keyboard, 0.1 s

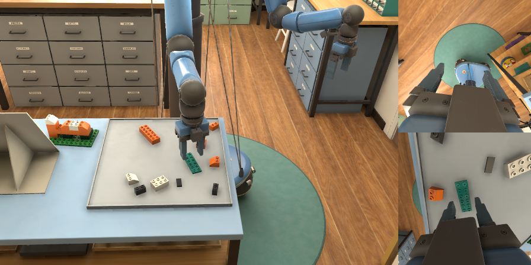R -7 781 927, 0 100 0, -92 0 -38, 47. L 561 691 1330, 0 100 0, -74 0 -67, 94. Base. Camera 1698, 1 60 80, 100 -2 0

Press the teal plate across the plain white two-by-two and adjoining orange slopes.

R> d1 f6 w1
